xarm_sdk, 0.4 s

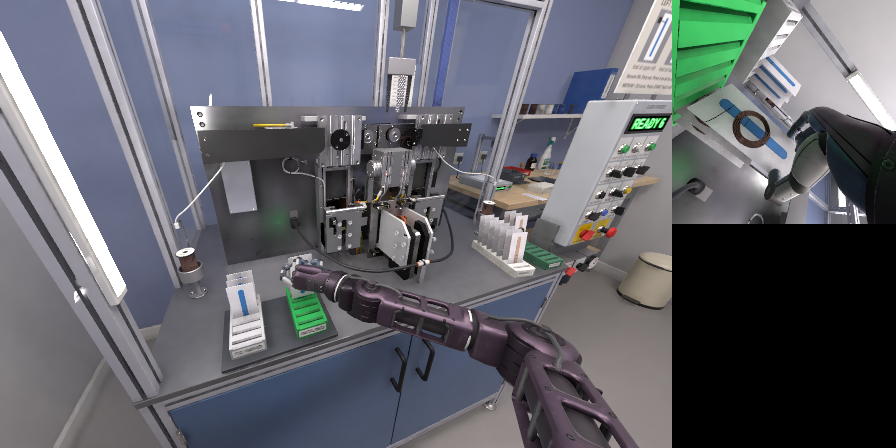R 620 -115 159, 100 0 5, 0 100 0, 32, tips 13 9 92, 13 69 92, 5 38 53, -8 36 48, -18 35 43. Base. Head -20 26. Camera 137 -34 497, 85 -31 -44, -34 -94 0
arm.set_servo_cartesian([619.7, -115.2, 159.2, -4.9, 87.1, -4.8])
arm.set_gripper_position(336)
arm.move_thumb(12.6, 8.9, 92.4)
arm.move_index(12.6, 68.9, 92.5)
arm.move_middle(5.4, 37.9, 52.8)
arm.move_ring(-8.1, 35.5, 47.7)
arm.move_little(-18.2, 35.1, 42.8)
base.move(0.0, 0.0, 0.0)
head.move(-20.0, 25.7)

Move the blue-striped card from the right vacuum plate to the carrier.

arm.set_servo_cartesian([620.4, -115.2, 141.1, -1.2, 87.5, -1.5])
arm.set_gripper_position(175)
arm.move_thumb(12.8, 13.7, 91.6)
arm.move_index(13.2, 64.8, 92.2)
arm.move_middle(5.4, 37.9, 52.7)
arm.move_ring(-8.2, 34.9, 48.0)
arm.move_little(-18.0, 35.1, 42.7)
base.move(0.0, 0.1, 0.0)
